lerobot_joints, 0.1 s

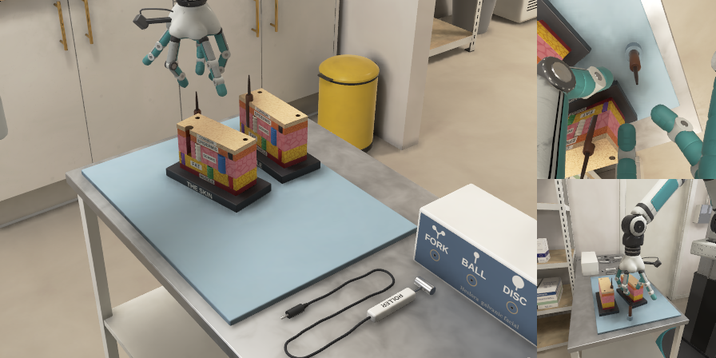R joints 10 39 97 0 45 0, 616 -100 167, 0 0 -100, 99 -17 0, 48, tips 0 -32 147, 108 -35 133, 19 26 147, -18 26 147, -113 -37 129. Torso joints 821. Base. Camera -431 -963 793, 70 46 -54, 55 -84 0
{"j1.pos": 10.2, "j2.pos": 38.6, "j3.pos": 96.7, "j4.pos": -0.2, "j5.pos": 44.6, "j6.pos": -0.3, "grip.pos": 30, "thumb_x.pos": 0.0, "thumb_y.pos": -32.2, "thumb_z.pos": 146.9, "index_x.pos": 108.3, "index_y.pos": -34.9, "index_z.pos": 133.4, "middle_x.pos": 18.6, "middle_y.pos": 25.6, "middle_z.pos": 146.8, "ring_x.pos": -18.5, "ring_y.pos": 25.9, "ring_z.pos": 146.7, "little_x.pos": -112.8, "little_y.pos": -37.0, "little_z.pos": 129.0, "t1.pos": 821.1, "forward.pos": 0.0, "left.pos": 0.0, "turn_left.pos": 0.0}

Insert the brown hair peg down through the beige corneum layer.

{"j1.pos": 9.4, "j2.pos": 40.3, "j3.pos": 95.8, "j4.pos": -0.1, "j5.pos": 43.8, "j6.pos": 0.3, "grip.pos": 31, "thumb_x.pos": 0.0, "thumb_y.pos": -32.4, "thumb_z.pos": 147.2, "index_x.pos": 112.3, "index_y.pos": -36.4, "index_z.pos": 129.4, "middle_x.pos": 18.9, "middle_y.pos": 26.2, "middle_z.pos": 147.1, "ring_x.pos": -18.6, "ring_y.pos": 26.5, "ring_z.pos": 147.0, "little_x.pos": -112.9, "little_y.pos": -37.1, "little_z.pos": 129.4, "t1.pos": 821.1, "forward.pos": 0.0, "left.pos": 0.0, "turn_left.pos": 0.0}
